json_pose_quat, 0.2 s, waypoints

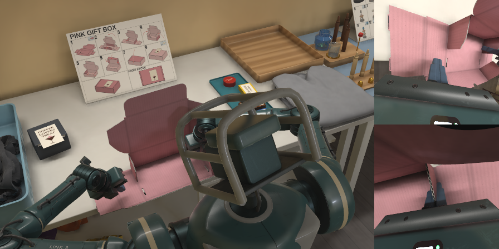R 547 -104 797, 35 1 -94, 3 -100 0, 2. L 468 200 832, 38 -45 -81, -11 -89 45, 0. Base. Camera -465 311 1823, 73 -27 -63, -38 -92 -4
{"right": {"position": [0.547, -0.104, 0.797], "rotation": [0.004, -0.984, -0.012, -0.177], "gripper": 0.002}, "left": {"position": [0.468, 0.200, 0.832], "rotation": [0.237, 0.951, -0.006, 0.200], "gripper": 0.000}, "base": [0.000, 0.000, 0.000]}

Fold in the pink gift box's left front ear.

{"right": {"position": [0.546, -0.104, 0.779], "rotation": [0.006, -0.985, -0.021, -0.170], "gripper": 0.000}, "left": {"position": [0.436, 0.220, 0.830], "rotation": [0.195, 0.958, -0.082, 0.194]}}
